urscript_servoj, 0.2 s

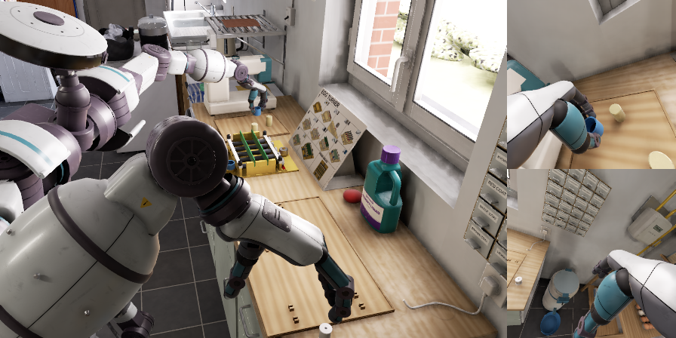R joints 98 72 -46 112 78 -94 34, 622 -423 478, 0 0 -100, 100 0 0, 119, tips 21 -14 152, 30 130 154, 6 130 155. L joints 113 99 -117 53 96 -36 9, 345 1110 88, 0 1 -100, -60 -80 -1, 31, tips 21 -30 153, 30 -82 155, 6 -81 154. Torso joints 519. Base. Camera 644 -823 922, -14 84 -52, 99 17 1
servoj([1.7088, 1.2637, -0.7956, 1.9473, 1.3661, -1.6431, 0.5875]) # right
rq_move(0) # right
set_thumb([0.021, -0.014, 0.152]) # right
set_index([0.030, 0.130, 0.154]) # right
set_middle([0.006, 0.130, 0.155]) # right
servoj([1.9805, 1.7298, -2.0365, 0.9192, 1.6792, -0.6283, 0.1526]) # left
rq_move(188) # left
set_thumb([0.021, -0.030, 0.153]) # left
set_index([0.030, -0.082, 0.155]) # left
set_middle([0.006, -0.081, 0.154]) # left
set_torso([0.519])
set_base([0.000, 0.000, 0.0000])

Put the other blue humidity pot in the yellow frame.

servoj([1.7114, 1.2620, -0.7962, 1.9467, 1.3651, -1.6449, 0.5876]) # right
set_thumb([0.021, -0.013, 0.152]) # right
servoj([2.0054, 1.8226, -1.9888, 1.0277, 1.7356, -0.6590, -0.0666]) # left
rq_move(220) # left
set_thumb([0.023, -0.047, 0.149]) # left
set_index([0.030, -0.069, 0.152]) # left
set_middle([0.006, -0.077, 0.152]) # left
